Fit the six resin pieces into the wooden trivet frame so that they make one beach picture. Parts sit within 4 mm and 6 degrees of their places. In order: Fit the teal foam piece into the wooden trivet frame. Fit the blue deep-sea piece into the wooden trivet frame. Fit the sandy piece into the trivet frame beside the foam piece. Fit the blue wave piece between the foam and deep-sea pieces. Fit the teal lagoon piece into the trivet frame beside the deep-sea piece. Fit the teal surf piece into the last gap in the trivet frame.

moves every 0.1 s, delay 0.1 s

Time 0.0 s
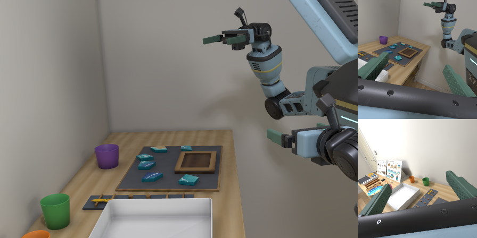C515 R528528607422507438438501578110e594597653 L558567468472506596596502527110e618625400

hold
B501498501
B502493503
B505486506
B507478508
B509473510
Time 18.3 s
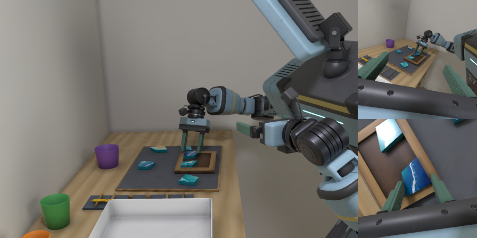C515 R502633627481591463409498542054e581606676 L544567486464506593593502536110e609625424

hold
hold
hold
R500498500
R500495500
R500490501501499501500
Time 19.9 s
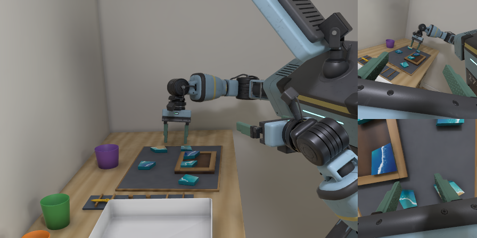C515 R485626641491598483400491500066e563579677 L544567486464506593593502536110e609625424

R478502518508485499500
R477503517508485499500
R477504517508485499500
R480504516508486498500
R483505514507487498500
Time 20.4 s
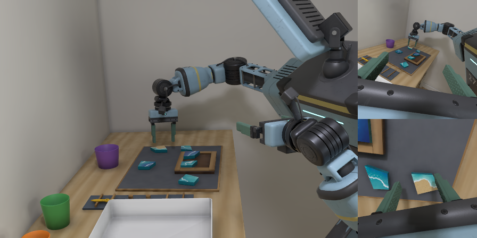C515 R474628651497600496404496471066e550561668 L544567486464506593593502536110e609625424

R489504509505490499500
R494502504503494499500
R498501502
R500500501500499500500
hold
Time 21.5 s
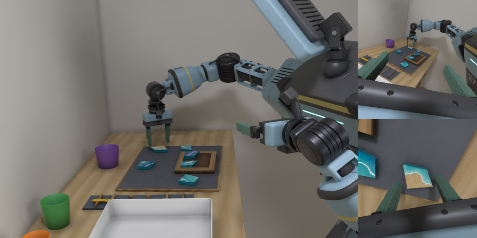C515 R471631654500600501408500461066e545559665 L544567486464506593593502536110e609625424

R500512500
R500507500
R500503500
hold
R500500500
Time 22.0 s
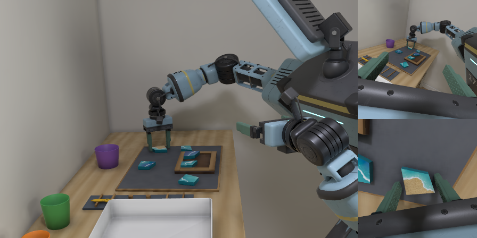C515 R471637654500600501408500461066e544560664 L544567486464506593593502536110e609625424

R500500500500499500483
hold
R500500500500500500500
hold
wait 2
R500496500
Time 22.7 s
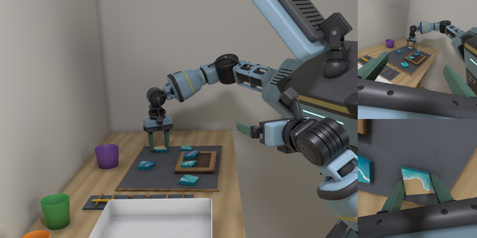C515 R471637654500600501408500460053e544560664 L544567486464506593593502536110e609625424

R500491500
R500484500
R501479499500502500500e504497503
R503480496500506500500e505498504
R506485493500511500500e506500505
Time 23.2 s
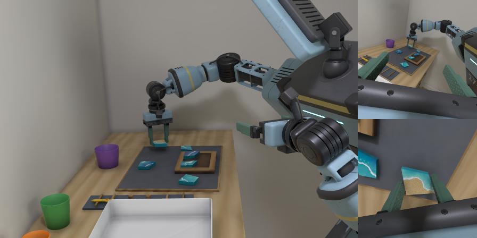C515 R471629653499600500407500463053e545559665 L544567486464506593593502536110e609625424

R509491488500515500500
R512497484500517500500
R514500482500518500500
R514500482500519500500
R514500481500519500500
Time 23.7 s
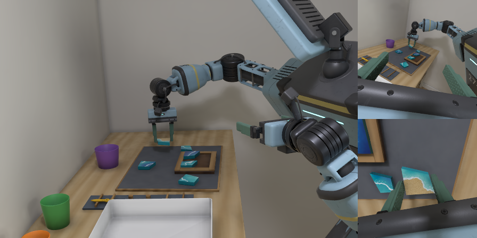C515 R477626645499600501400499492053e549559668 L544567486464506593593502536110e609625424

R515500481500518499500
R515500481499518499500
R514500481499518500500
R515500482500519500500
R515499482500519500500
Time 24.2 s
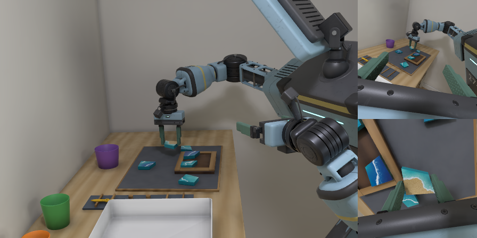C515 R484626635499600501404499526053e552560670 L544567486464506593593502536110e609625424

R515500481500518500500
R514500481500518500500
R514500482500518500500
R515500482500519500500
R515500481500519500500
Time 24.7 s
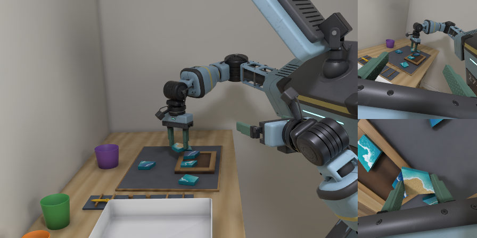C515 R492626625499600501418499558053e553560670 L544567486464506593593502536110e609625424

R514499481500518500500
R514499481499518500500e498498498
R514500481499519500500e498497498
R515500482500519500500e497495497
R515500482500518500500e496493495
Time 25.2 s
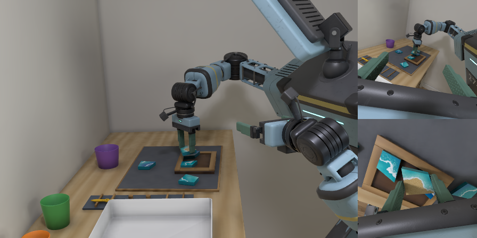C515 R500626613499600501447499584053e552557669 L544567486464506593593502536110e609625424

R514500481500518500500e495491494
R514500481500519500500
R514501482500519500500
R514503482499518500500
R513504483499518500500
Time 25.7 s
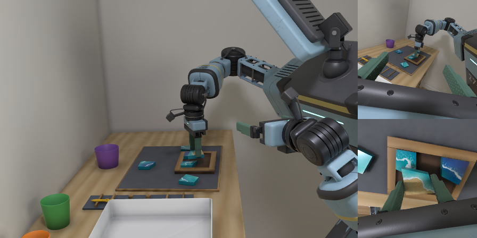C515 R508627603499600501478499598053e548552665 L544567486464506593593502536110e609625424

R511505486500517500500
R507504491500512500500
R504502496500507499500
R501501499500504500500
hold
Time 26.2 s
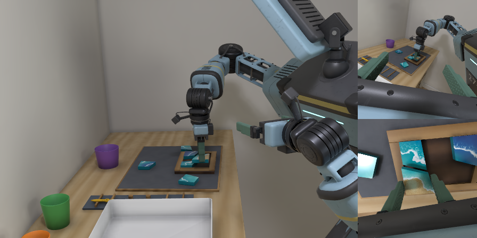C515 R511628598500600501498499600053e546549662 L544567486464506593593502536110e609625424

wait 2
R500501500
R501503500499499500500
R501504500499498499500
R500504500
R500504500
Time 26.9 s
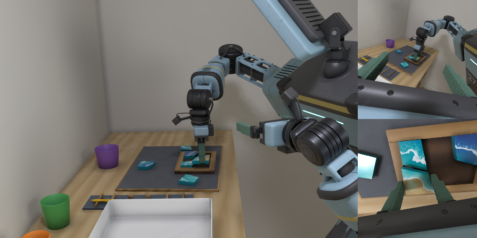C515 R511630598500600500497500600053e546550662 L544567486464506593593502536110e609625424

R500504500
R500504500
R500504500
R500504500
R500503500
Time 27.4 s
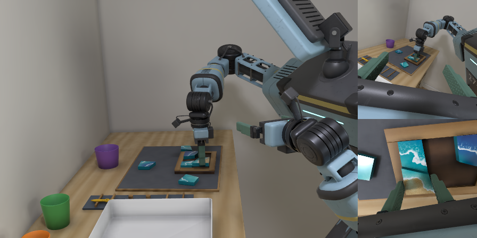C515 R511632598500600500497500600053e545550662 L544567486464506593593502536110e609625424

R500503499
R501503499
R500502500
hold
R500500500
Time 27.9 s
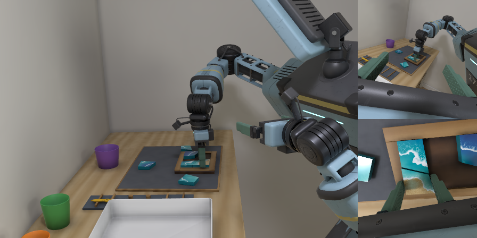C515 R511634598500600500497500600053e545550662 L544567486464506593593502536110e609625424

hold
hold
R500500500500500500510
R500500500500500500507
hold
hold
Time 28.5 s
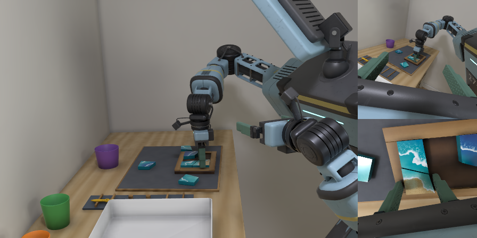C515 R511634598500600500497500600060e545550662 L544567486464506593593502536110e609625424

R500499500
R500497500
R500493500500501500500
R499489500500502500500
R497488501499505501503
R492490501498511501500
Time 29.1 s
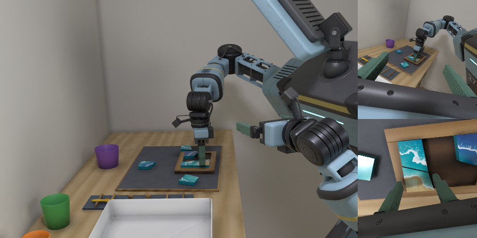C515 R511631598500600500498500600060e546550662 L544567486464506593593502536110e609625424

R488492502497515500500
R484495502496517500500
R482498503495519500500
R481499503495519500500e501507504
R481499503496518500500
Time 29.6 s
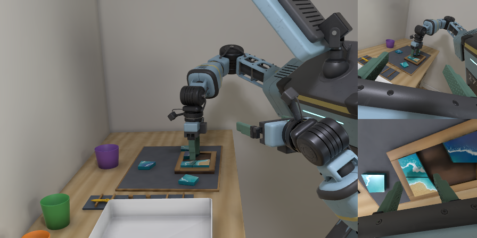C515 R504627599498600494526507596063e547551664 L544567486464506593593502536110e609625424

R481499503496518499500
R481498503495518499500
R481498503495518499500
R482499504495518499500
R482499503495518498500
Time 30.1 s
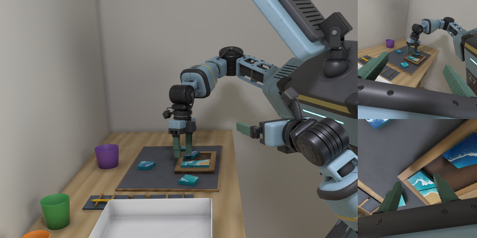C515 R493626602496599485560515579063e547552664 L544567486464506593593502536110e609624424

R481499503495518498500
R481499503495518498500
R481499503495518497500
R481499504495518497500
R481499503495518497500
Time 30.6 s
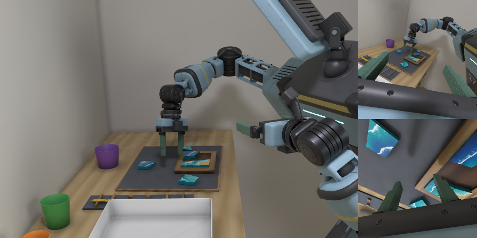C515 R484626603494597478582518555063e545552663 L544567486464506593593502536110e609624424

R481500503495518497500
R481500503495517496500
R481501503495517496500
R481500503494518496500e494505496
R481500504494518496500
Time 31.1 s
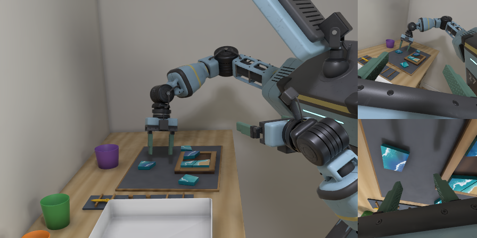C515 R474626605492595470596515523063e542552660 L544567486464506593593502536110e609624424

R482502504494517495500
R481503503494517495500
R482505503495517494500
R484505503495516494500
R488504502495513496500
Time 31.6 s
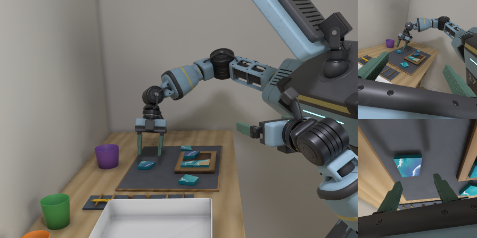C515 R464627608490592463599506489063e537554656 L544567486464506593593502536110e609625424

R494503501497509497500
R498502500498505498500
hold
hold
hold
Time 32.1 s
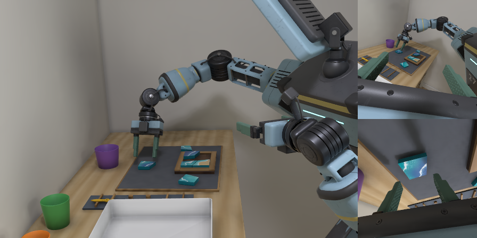C515 R460628608489591459597500474063e536555654 L544567486464506593593502536110e609625424

R500505501
R500511501
R500514501
R500514500
R500511500
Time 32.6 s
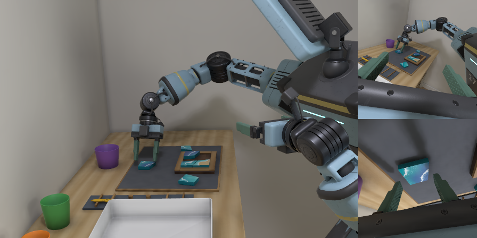C515 R460633608489591459597500474063e535556654 L544567486464506593593502536110e609625424

R500508500
R500504500
hold
hold
R501500500500500500484
hold
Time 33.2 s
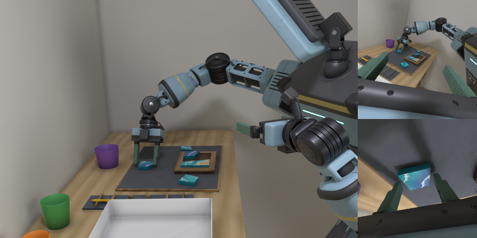C515 R460636608489591459597500474063e534557654 L544567486464506593593502536110e609625424

R500500500
hold
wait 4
R500496500
R500491500
R500484500
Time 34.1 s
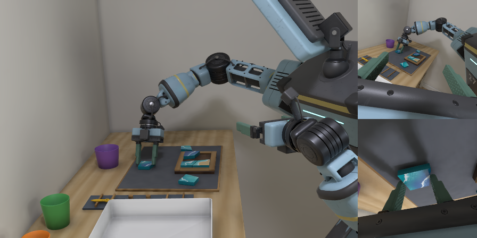C515 R460635608489591459597500474050e534557654 L544567486464506593593502536110e609625424

R500479500500499500500
R502480499500494500500
R504484499500488500500
R507491499500484500500e499504500
R509497500500481500500
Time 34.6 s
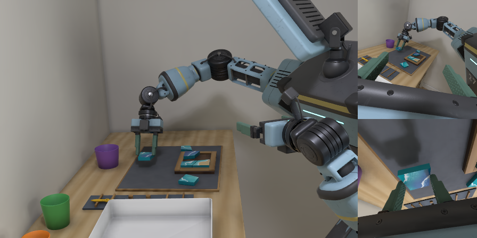C515 R461626608492591458599500483050e536554654 L544567486464506593593502536110e609625424

R510500501500480500500
R510500500500480500500
R510500499500481500500
R511500500500481500500
R511500501500481500500
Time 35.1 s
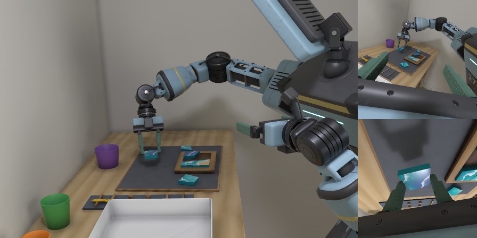C515 R467625608509591459597501523050e533556652 L544567486464506593593502536110e609625424

R510500500500481500500
R510500500500480500500
R510500501500480500500
R510500501500481500500
R510500501500481500500
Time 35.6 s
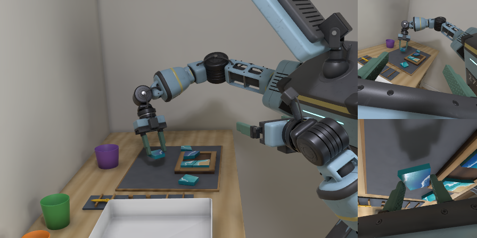C515 R473625608523591465582501557050e531556649 L544567486464506593593502536110e609625424

R510500501500481500500
R510500501500480500500
R510500501500480500500e497503497
R510500502500481500500e497501497
R510500502500481500500e498499497
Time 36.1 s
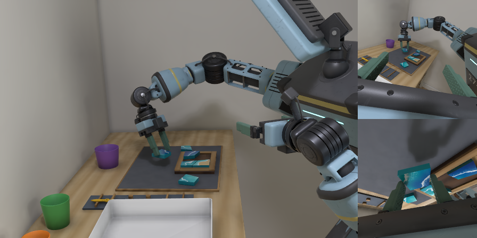C515 R478625609534591476556501583050e529556647 L544567486464506593593502536110e609625424

R509500502500481500500
R509500501500481500500
R509500501500480500500
R509500502501480500500
R509500502501481500500
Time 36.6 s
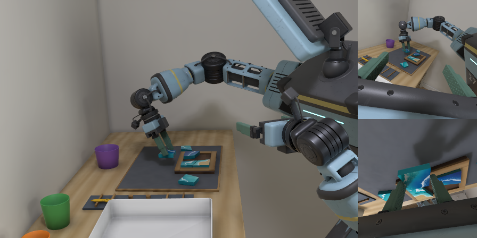C515 R483625609541591490522501598050e529555645 L544567486464506593593502536110e609625424

R508499502500481500500
R508499502500481500500
R508500502500481500500
R508500502500480500500
R508500502500480500500e501501502
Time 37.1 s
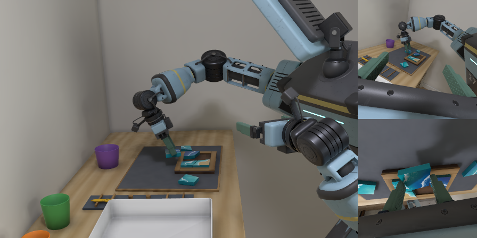C515 R488625611541591506485500599050e529553645 L544567486464506593593502536110e609625424

R508500502500481500500
R508500502500481499500
R508499501500481500500
R508500501500481500500
R507500502500481500500
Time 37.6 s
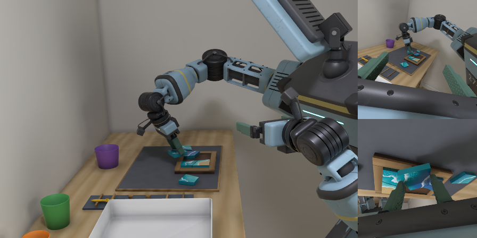C515 R492625611537591520453500588050e530553646 L544567486464506593593502536110e609625424

R507500502500480500500
R507500501500480500500
R507500501500481500500
R506500501500481500500
R506500501500481500500e503501505
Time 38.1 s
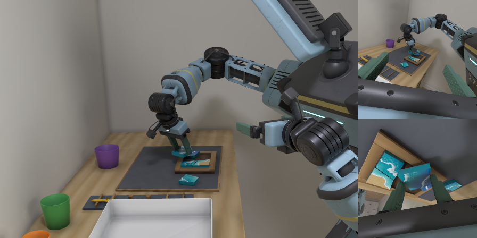C515 R496625612526591533422499563050e532550648 L544567486464506593593502536110e609625424

R507500501500481500500e504502507
R507500501500481500500
R506500500500481500500
R506501500500480500500
R506503500500480500500
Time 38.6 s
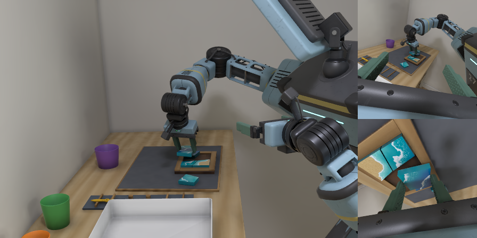C515 R499625612512591540405499530050e534551651 L544567486464506593593502536110e609625424

R506504501501481500500
R505504500501483500500
R503503500500487499500
R501502500500492499500
hold
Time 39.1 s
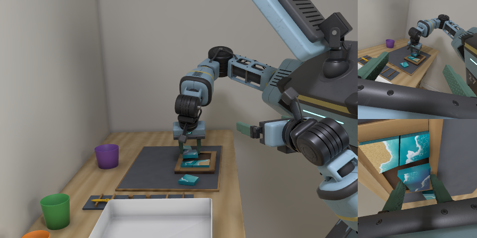C515 R502627612499590543400499500050e536551653 L544567486464506593593502536110e609625424

hold
hold
R499501500500500500500
R498503499500499500500
R497504499
R498504500
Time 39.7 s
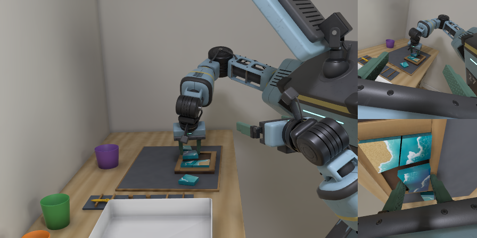C515 R501628612499590543400500497050e535551652 L544567486464506593593502536110e609625424

R499504500
R500504500
R500505500
R500505500
R500504500
